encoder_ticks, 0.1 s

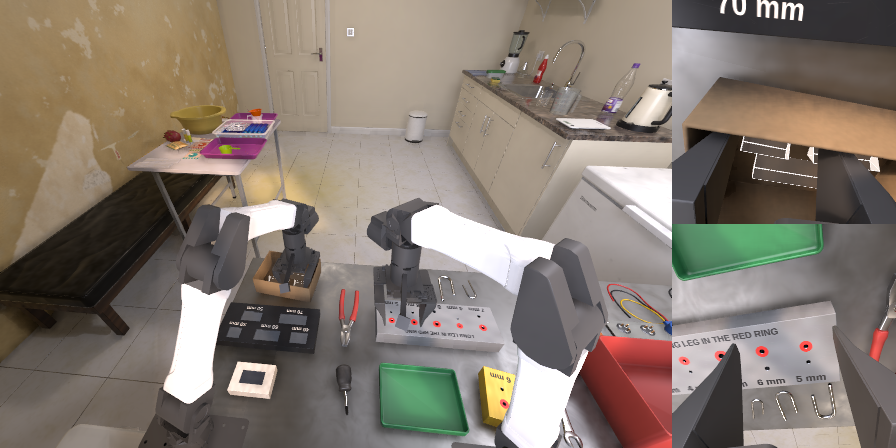R joints 37 16 88 82 91 37, 273 -109 120, -6 -7 -100, -1 100 -7, 75. L joints 18 35 82 64 90 11, 410 175 25, 0 0 -100, 12 99 0, 62. Camera -74 8 658, 78 7 -62, 9 -100 0
2474,2225,3048,2980,3086,2471,75,2257,2441,2976,2779,3073,2178,62

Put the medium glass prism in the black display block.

2474,2225,3048,2980,3086,2471,75,2257,2441,2977,2778,3073,2178,48
